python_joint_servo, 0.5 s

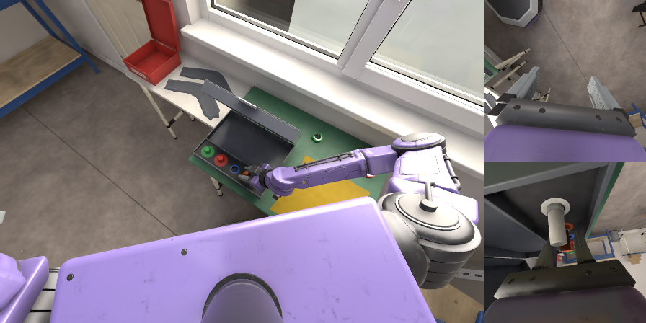R joints 54 55 69 124 -18 46 -120, 363 -76 51, 50 48 -73, -69 72 0, 34. L joints 153 1 -65 118 47 -62 -65, 266 556 347, 0 0 -100, 0 100 0, 94. Torso joints 830. Base. Head -11 66. Camera 109 -12 763, 40 -8 -91, -20 -98 0
right.servo_j([0.934, 0.954, 1.207, 2.162, -0.317, 0.797, -2.103])
right.gripper.move(0.034)
left.servo_j([2.673, 0.020, -1.135, 2.063, 0.819, -1.078, -1.141])
left.gripper.move(0.094)
torso.move(0.830)
base.move(0.000, 0.000, 0.000)
head.move(-0.200, 1.151)

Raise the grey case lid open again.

right.servo_j([0.996, 0.986, 1.200, 2.242, -0.255, 0.840, -2.155])
left.servo_j([2.674, 0.020, -1.136, 2.063, 0.819, -1.079, -1.140])
